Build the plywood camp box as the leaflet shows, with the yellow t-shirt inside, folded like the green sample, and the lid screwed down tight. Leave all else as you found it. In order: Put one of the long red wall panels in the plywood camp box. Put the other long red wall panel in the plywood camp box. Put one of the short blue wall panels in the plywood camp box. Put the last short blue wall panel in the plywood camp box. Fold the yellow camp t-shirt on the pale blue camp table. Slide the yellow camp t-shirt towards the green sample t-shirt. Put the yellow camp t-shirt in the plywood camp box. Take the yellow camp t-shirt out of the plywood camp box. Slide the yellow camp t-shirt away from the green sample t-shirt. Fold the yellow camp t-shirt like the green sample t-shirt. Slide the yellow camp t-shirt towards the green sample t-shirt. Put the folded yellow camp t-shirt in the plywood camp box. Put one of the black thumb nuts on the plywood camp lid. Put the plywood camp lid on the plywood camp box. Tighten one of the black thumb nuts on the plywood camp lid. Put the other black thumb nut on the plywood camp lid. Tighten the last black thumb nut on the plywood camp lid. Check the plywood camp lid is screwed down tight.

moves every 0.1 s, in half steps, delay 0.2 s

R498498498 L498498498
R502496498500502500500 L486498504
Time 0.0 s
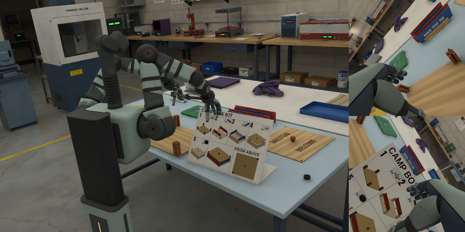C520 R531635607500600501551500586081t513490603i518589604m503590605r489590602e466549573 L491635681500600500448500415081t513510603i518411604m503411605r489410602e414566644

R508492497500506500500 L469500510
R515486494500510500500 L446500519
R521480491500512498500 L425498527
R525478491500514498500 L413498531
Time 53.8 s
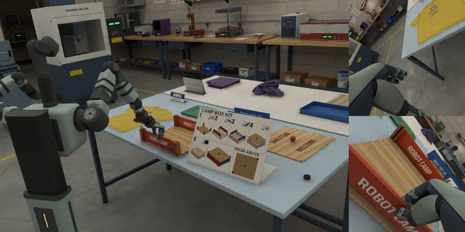C520 R459685673501600503579497562000t512531604i520543605m504544604r492536547e410575649 L282638716500600500477500403081t513510603i518411604m503411605r489410602e229598651

R500500498t500499500i500501500m499500500
R500500498m499501500
Ri500501500
Rt500500499i500501500m500501500
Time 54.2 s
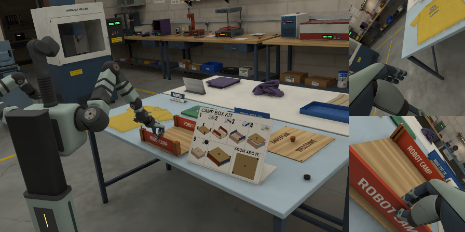C520 R459685673501600503579498562003t512529605i520544606m505545605r492536547e410575649 L282638716500600500477500403081t513510603i518411604m503411605r489410602e229598651

Rt500498499i500503499m499503499
Rt500494500i500509500m499508500r500499502
Rt500491500i499512499m500511500r500499504
Rt500493501i500510501m501509501r500499504
Rt500497500i500506500r500499505
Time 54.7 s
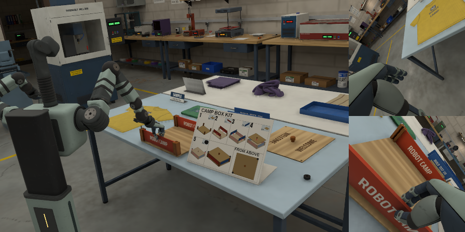C520 R459685673501600503579498562009t512526604i520548605m504549604r492535547e410575649 L282638716500600500477500403081t513510603i518411604m503411605r489410602e229598651

R502496498r500499505
R502482498
R502464498
R500444498r500500501
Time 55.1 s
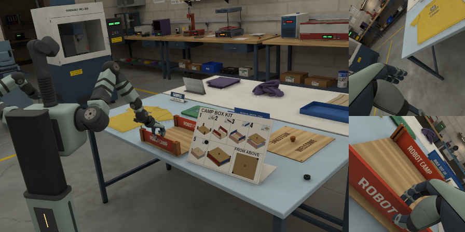C520 R459684673501600503579498562024t512521604i520558605m505557605r492534553e410574649 L282638716500600500477500403081t513510603i518411604m503411605r489410602e229598651

R504430498
R516426502
R531432508500498500500
R552452516498496500500
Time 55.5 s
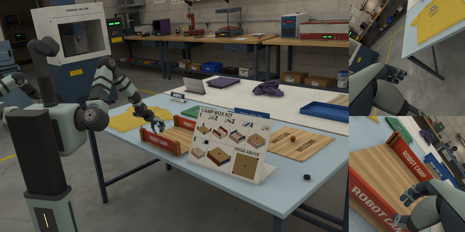C520 R459673673501600503579497562025t512521604i520558605m505557605r492534555e407566642 L282638716500600500477500403081t513510603i518411604m503411605r489410602e229598651

R567472522498492500500
R575486523498492500500
R575490523500492500500
R575490523500494500500
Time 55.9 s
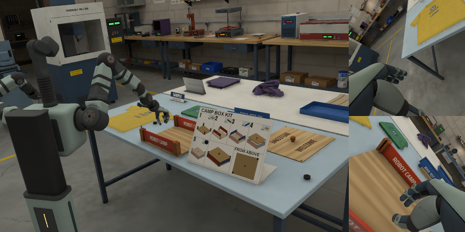C520 R469662676501600502576498565025t512521604i520558605m505557605r492534555e411562636 L282638716500600500477500403081t513510603i518411604m503411605r489410602e229598651

R573490523500494500500
R575492523500492500500
R573492521500492500500
R560494517498494500500
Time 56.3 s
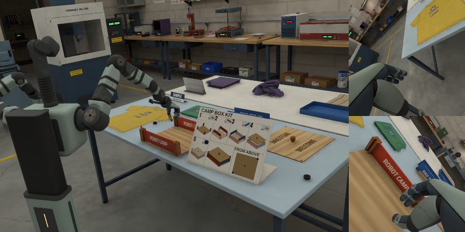C520 R485660682501600501573499569025t512521604i520558605m505557605r492534555e423566636 L282638716500600500477500403081t513510603i518411604m503411605r489410602e229598651

R542494513
R521496506
hold
hold
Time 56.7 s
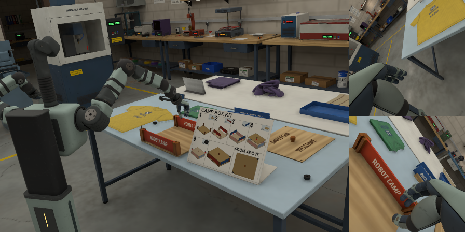C520 R498659686500600499569500572025t512521604i520558605m505557605r492534555e432572636 L282638716500600500477500403081t513510603i518411604m503411605r489410602e229598651

hold
hold
hold
hold
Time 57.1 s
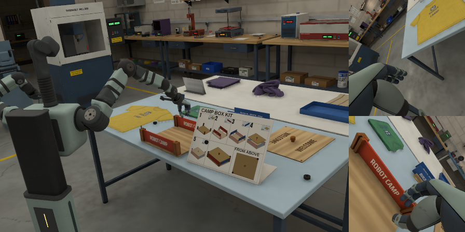C520 R499659686501600500570500572025t512521604i520558605m505557605r492534555e433572636 L282638716500600500477500403081t513510603i518411604m503411605r489410602e229598651

R498498500
hold
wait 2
B502499500
B508495500
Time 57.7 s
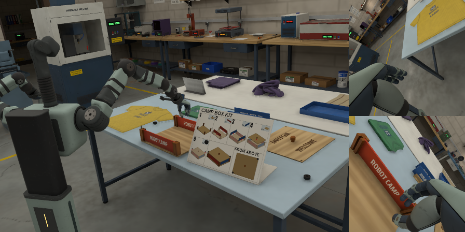C520 R499659687501600500570500572025t512521604i520558605m505557605r492534555e433572636 L282638716500600500477500403081t513510603i518411604m503411605r489410602e229598651

B516489500
B525482500
B534477500
B541472500
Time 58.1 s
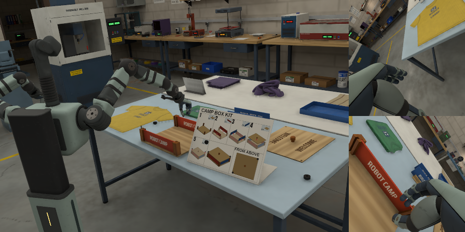C520 R502658690501600500570499572025t512521604i520558605m505557605r492534555e436573638 L285638719500600500477500403081t513510603i518411604m503411605r489410602e232598653

B545469500
B550465500
B554463501
B556462501
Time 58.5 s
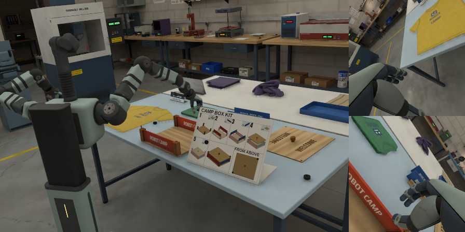C520 R520659704500600499570500572025t512521604i520558605m505557605r492534555e451573651 L303638734500600500477499403081t513510603i518411604m503411605r489410602e248598666

B555462500
B554463500
B552464500
B548467500
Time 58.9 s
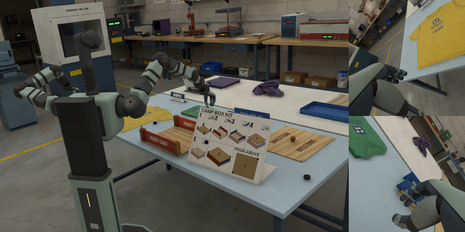C520 R542659723500600499569500572025t512521604i520558605m505557605r492534555e473573669 L326638752500600500477499403081t513510603i518411604m503411605r489410602e270598684

B543471500
B537475500
B530479500
B522485500
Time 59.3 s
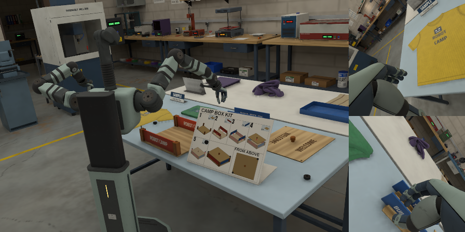C520 R562660738500600499569500572025t512521604i520558605m505557605r492534555e493572686 L345638768499600500477500403081t513510603i518411604m503411605r489410602e290599700

B513491500
hold
hold
hold
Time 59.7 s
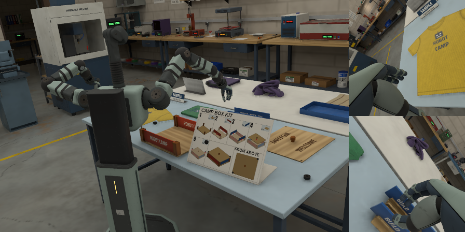C520 R570660745500600499569500572025t512521604i520558605m505557605r492534555e503572693 L353638774499600500477499403081t513510603i518411604m503411605r489410602e299599708

hold
hold
hold
hold
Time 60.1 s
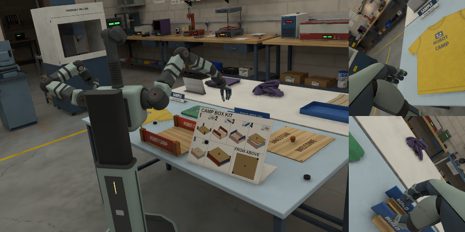C520 R568659744501600500569500572025t512521604i520558605m505557605r492534555e503572693 L352638773500600500477500403081t513510603i518411604m503411605r489410602e299598708

hold
hold
hold
R511502493
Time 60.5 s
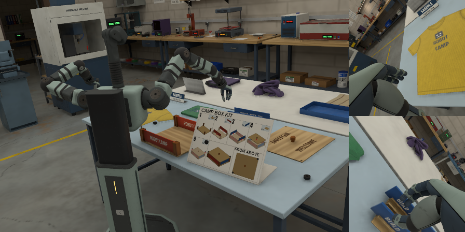C520 R569659744501600500569500572025t512521604i520558605m505557605r492534555e503572693 L352638774500600500477500403081t513510603i518411604m503411605r489410602e299598708

R524504485
R537506475
R547508470
R553510468
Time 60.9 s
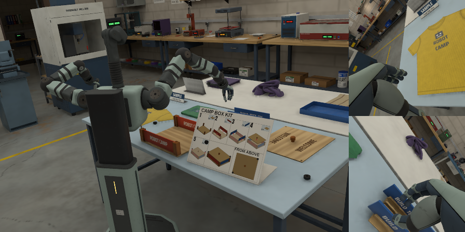C520 R572660743501600500569500572025t512521604i520558605m505557605r492534555e505573693 L352638774500600500477500403081t513510603i518411604m503411605r489410602e299598708

R551508468
R551508470
R551508470
R551508468502500500500
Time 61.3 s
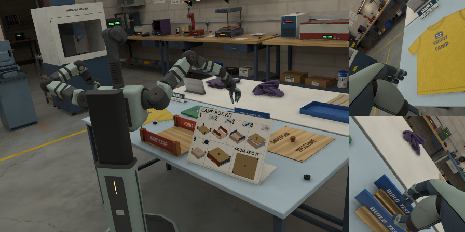C520 R583662736501600499569500572025t512521604i520558605m505557605r492534555e512577689 L352638774500600500477500403081t513510603i518411604m503411605r489410602e299598708

R549510470
R537526475
R524540483
R511538491500500500500
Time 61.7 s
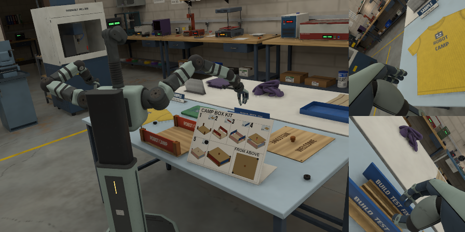C520 R594665730500600500569500572025t512521604i520558605m505557605r492534555e521583685 L352638774500600500477500403081t513510603i518411604m503411605r489410602e299598708

R502530498
R498516500
hold
hold
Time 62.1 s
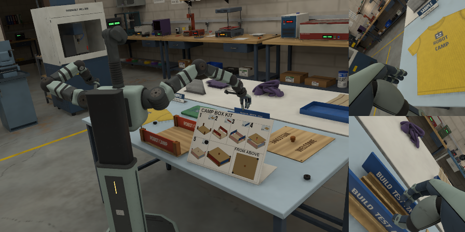C520 R596672729500600500569500572025t512521604i520558605m505557605r492534555e524590684 L352638774500600500477500403081t513510603i518411604m503411605r489410602e299598708

hold
hold
R498496498
hold
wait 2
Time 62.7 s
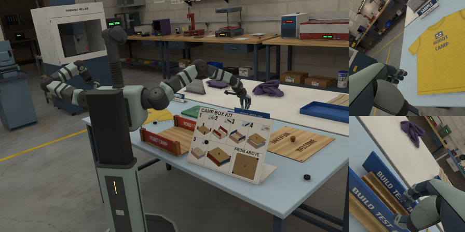C520 R596673729500600500569500572025t512521604i520558605m505557605r492534555e525590684 L352638774500600500477500403081t513510603i518411604m503411605r489410602e299598708

R498508498
R498518498
R500528496
R500536496
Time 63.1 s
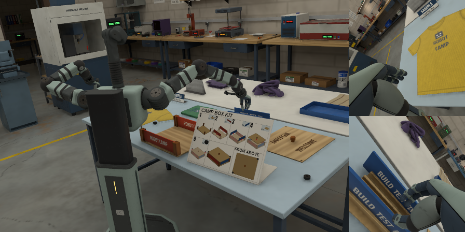C520 R596674729500600500569500572025t512521604i520558605m505557605r492534555e525590684 L352638774500600500477500403081t513510603i518411604m503411605r489410602e299598708

R498538498500502500500
R498538498
R498530498
R500520496
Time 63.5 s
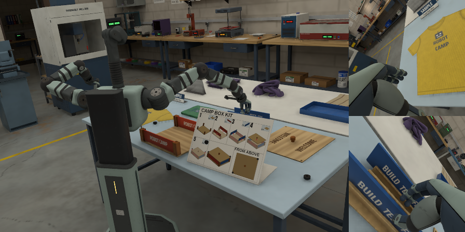C520 R596682729500600500570500572025t512521604i520558605m505557605r492534555e526595685 L352638774500600500477500403081t513510603i518411604m503411605r489410602e299598708

R498510498
R498502498
hold
hold
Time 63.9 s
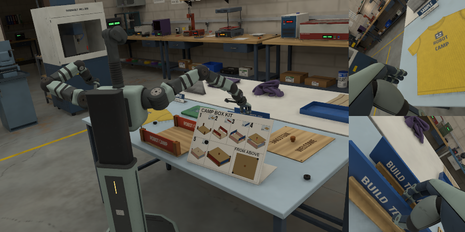C520 R596686728500600500570500572025t512521604i520558605m505557605r492534555e527598686 L352638774500600500477500403081t513510603i518411604m503411605r489410602e299598708

Rt500503500i500497500m500497500
Rt500504500i500495500m500495500
hold
Rt500504500i500495500m500495500
Ri500495500m500495500
Rt500503500i500495500m500495500
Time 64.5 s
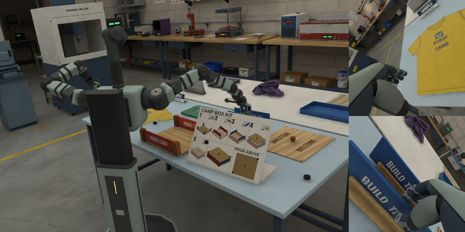C520 R596686728500600500570500572017t512524604i520554605m505553605r492534555e527598686 L352638774500600500477500403081t513510603i518411604m503411605r489410602e299598708

Rt500503500i500495500m500495500
Rt500504500i500495500m500495500
Rt500504500i500495500m500495500
Rt500504500i500495500m500495500
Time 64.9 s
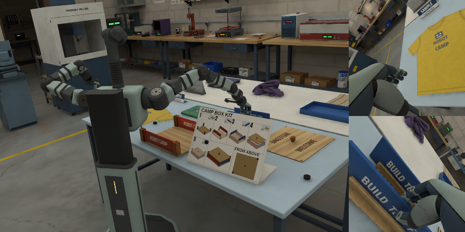C520 R596686728500600500570500572008t512527604i520549605m505548605r492534555e527598686 L352638774500600500477500403081t513510603i518411604m503411605r489410602e299598708

Rt501506498i499497499m500497498
Rt502519492i497491496m499491494r500500498
Rt504531483i496486492m499486490
Rt505532482i496484492m499484490r500500497
